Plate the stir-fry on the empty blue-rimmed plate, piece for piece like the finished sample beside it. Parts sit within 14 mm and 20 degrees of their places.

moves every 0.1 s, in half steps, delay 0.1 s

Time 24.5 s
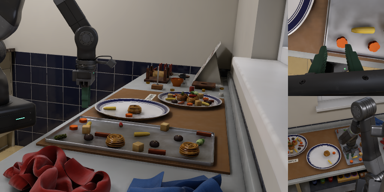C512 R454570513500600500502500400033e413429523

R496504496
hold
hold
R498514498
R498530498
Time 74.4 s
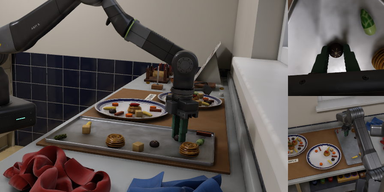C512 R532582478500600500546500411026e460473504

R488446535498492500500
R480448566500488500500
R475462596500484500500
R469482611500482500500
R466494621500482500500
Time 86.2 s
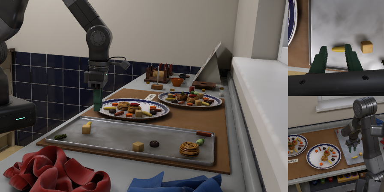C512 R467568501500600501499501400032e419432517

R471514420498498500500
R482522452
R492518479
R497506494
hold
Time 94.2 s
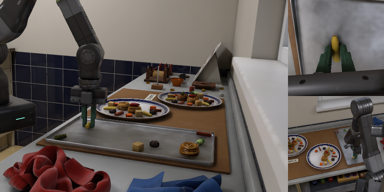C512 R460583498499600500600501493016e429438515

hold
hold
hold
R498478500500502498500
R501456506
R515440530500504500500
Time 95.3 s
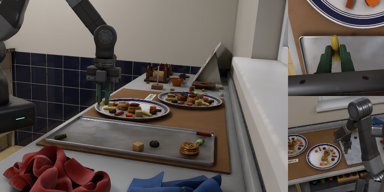C512 R471568519500600499599500484014e419432525

R561498616502510500500
R561500616502510498500
R561500616502512498500
R561500614502512500500
R561504614500510500500
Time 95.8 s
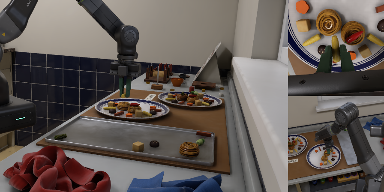C512 R488567550500600500597500474014e425439541

R558514609500510498500
R549534594502510498500
R538550573502508498500
R521552541500506500500
R509544513
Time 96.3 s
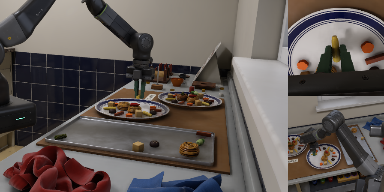C512 R501576576500600500594500466014e435452556

R500530500502502498500
R498518498502500498510
R498508498
hold
hold
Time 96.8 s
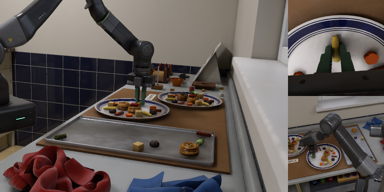C512 R502582576500600500594500465014e439457559

hold
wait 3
R498478500
R501458494500502500540
R506442468500506500540
R515442439500510500540
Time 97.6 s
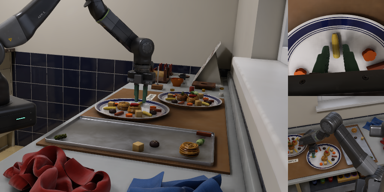C512 R502579576500600500594500465024e437455557

R525456410500512500540
R529474393500512500533
R532488385500512500500
R532496383500512500500
R532500383500512500500
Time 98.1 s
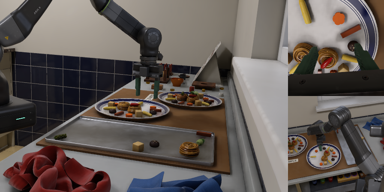C512 R509568552500600500589500455067e438450543

R530498383498512500500
R530498383498512500500
R530498383500512500500
R532498383500512500500
R532498385498512500500
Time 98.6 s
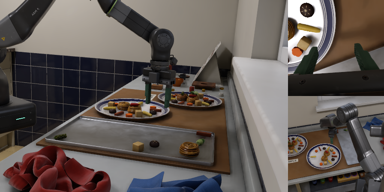C512 R517568524500600500584500446067e445452527

R532498385498512498500
R530498385500512498500
R530498383500512500500
R530498383498512500500
R532498385498512500500
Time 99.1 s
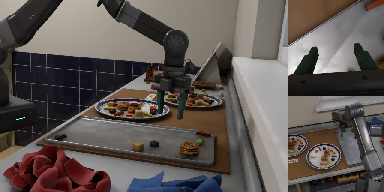C512 R527568489500600501577501436067e452460511

R529498387500512500500
R529500391500512500500
R526502400498512498500
R517512427498508498500
R509520457500506500500
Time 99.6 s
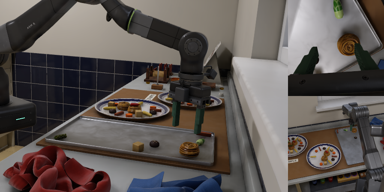C512 R536569459500600500569500428067e458473495

R504516482
hold
hold
hold
hold
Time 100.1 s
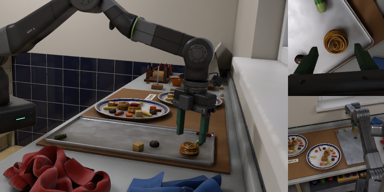C512 R537572453500600500567501426067e460478491

hold
hold
R496498502
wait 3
R498512500
R500528500500498498500
R500536500
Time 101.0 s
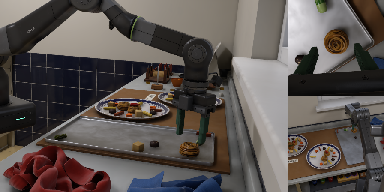C512 R537572453500600500567500426067e460478491

R498536498498500500496
R498530500
R498520500
R498508500
R496504500500500498496
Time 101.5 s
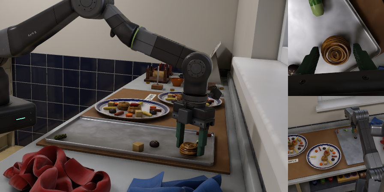C512 R538582453500600499568500426063e462483491

hold
R498498500500500500496
hold
R498498500500500500496
R498494500
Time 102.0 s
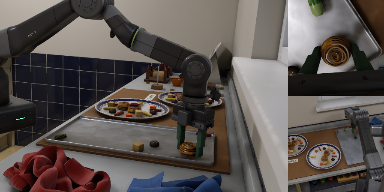C512 R537582453500600499568499426055e462483491

R498478500
R495458505500500500496
R487440529
R477432556
R468444585500500500496
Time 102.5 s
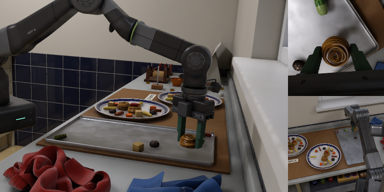C512 R537577454500600499567500426052e460477493

R461466606
R458484616
R458492618502500500500
R458496618
R456498618
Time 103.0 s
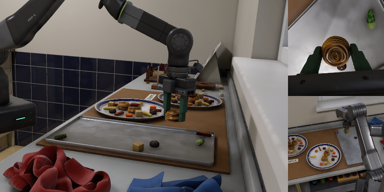C512 R527567483500600499567499426052e451460508

R456498618
R458496618
R458496618
R456498618
R456498618
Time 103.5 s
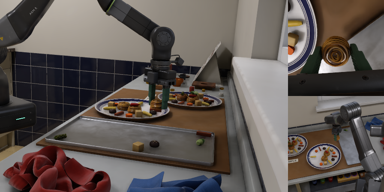C512 R516567516500600500567499426052e443450525

R458498618
R458498618
R456500616
R459506610
R464516597
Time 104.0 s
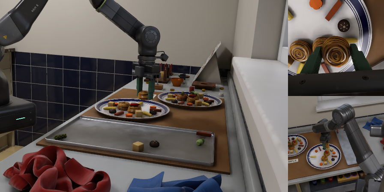C512 R506567545500600500567499426052e435446541

R479538560
R491554521
R498552502
R498538498
R498526498
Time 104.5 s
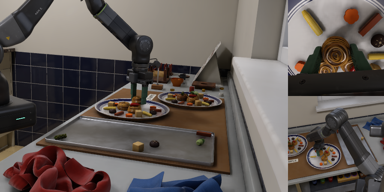C512 R500577562500600500567500426052e437451550

R498518498500500500514
hold
R498500500
hold
hold
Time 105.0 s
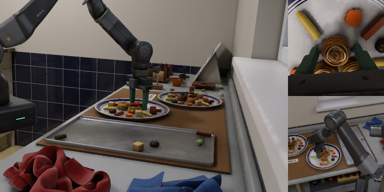C512 R500582561500600500567500426066e439454551

hold
R498478500
R499454494500502500500
R500440468500516500500
R499440437500530500466
R499458403500540500500
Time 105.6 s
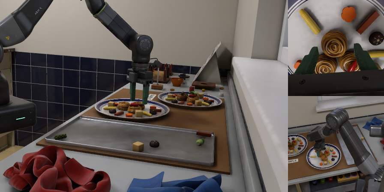C512 R500575560500600500566500425066e436449548

R500482381500544500500
R501496369500546500500
R499498369500548500500
R499498369500548500500
R499500369500546500500
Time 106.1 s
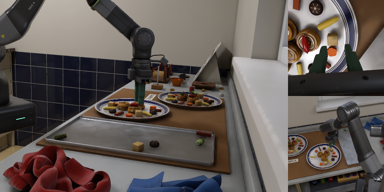C512 R501568528500600501528501404032e435444531

R499500369498546500500
R499498371498546500500
R499498371500546500500
R499498369500546500500
R499500369498546500500
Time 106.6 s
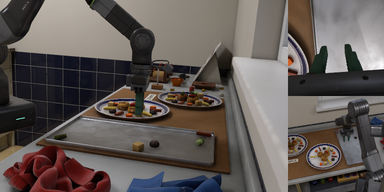C512 R501568493500600501484501401032e438445513

R499500371498546500500
R501498375498544500500
R499502385500542500500
R498512417500532500500
R498522449498522500500
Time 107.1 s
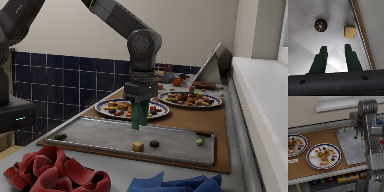C512 R502569459500600501445501417032e440451494

R499514478498512500500
R499504494
hold
hold
hold
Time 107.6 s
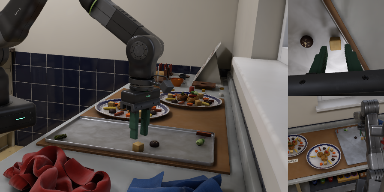C512 R502572452500600500436500423032e442454490

R498512502
R498524504
R498530504
R498530502500500498497
R496524500
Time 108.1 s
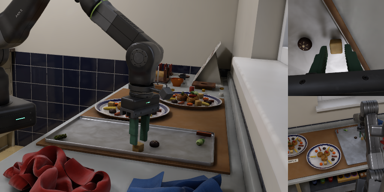C512 R502577452500600500436500423032e444456490

R498516500
R498508500
R498504500498500500497
R498500500
R498500502500500500497
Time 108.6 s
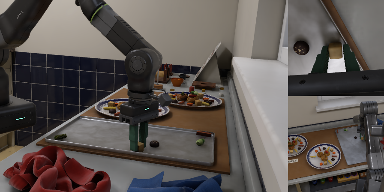C512 R501581452500600500436500423026e445458489

hold
R498498500500500500497
hold
hold
hold
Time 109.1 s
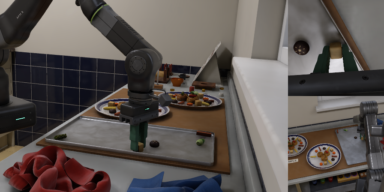C512 R501581452500600500436500423022e446458489

R498478502
R499458508500500500497
R500440532500500500496
R503436561500502500509
R503448593500502500497
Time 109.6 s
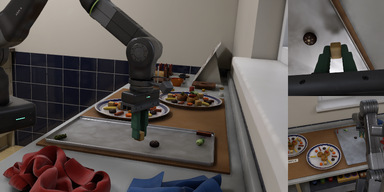C512 R502573455500600500436500423020e442453492

R507468616500502500496
R507486626502502500509
R507496628502502500500
R507498626502504500500
R505498627500504500497
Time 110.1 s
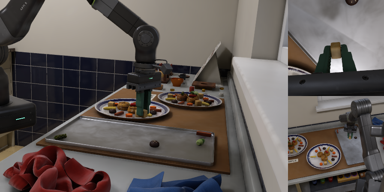C512 R504566489500600500435500424018e438446509

R505498625
R507498626502502500500
R507498626502502500509
R505498625
R505498625502502498497
